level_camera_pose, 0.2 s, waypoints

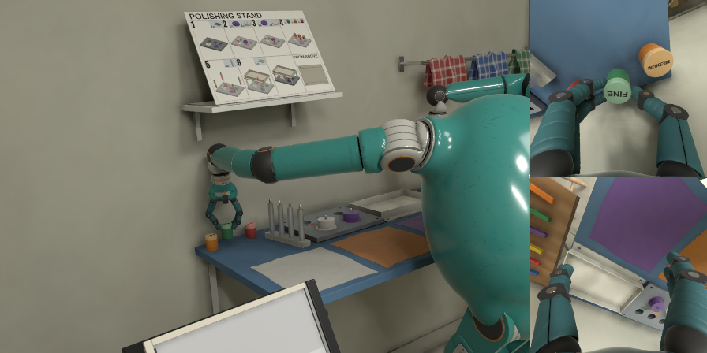R 561 377 1726, 0 100 -1, -39 -1 -92, 126, tips 0 -75 146, 12 74 147, -12 74 147. L -162 492 1591, -1 99 15, -99 1 -13, 30, tips 0 24 145, 12 -24 147, -12 -23 146. Base. Camera 558, -2 21 98, 100 7 0
R640594682500600499461499408126t500500500i500500500m500500500 L459623648499599515401501487030t500500500i500500500m500500500 B500500500

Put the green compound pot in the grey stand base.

L461616649498599515401500486015t500491497i500507499m500506498
